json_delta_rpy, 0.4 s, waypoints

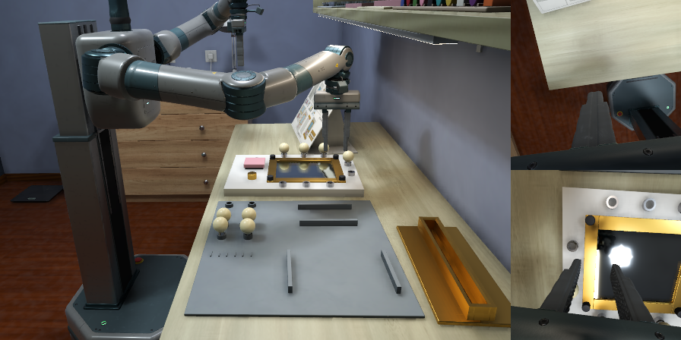R 724 -168 110, 1 0 -100, -99 11 -1, 47. L 402 339 302, 0 0 -100, 0 -100 0, 0. Base. Camera 557 -1406 512, -6 93 -36, 100 5 -3

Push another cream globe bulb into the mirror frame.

{"right": {"position": {"x": -105.0, "y": -133.3, "z": -2.3}, "rotation": {"roll": 0.3, "pitch": 0.6, "yaw": -11.0}}, "left": {"position": {"x": -0.1, "y": 0.3, "z": -0.5}, "rotation": {"roll": 0.1, "pitch": 0.0, "yaw": 0.0}}, "base": {"forward": 0.0, "left": -0.1, "turn_left": 0.0}}
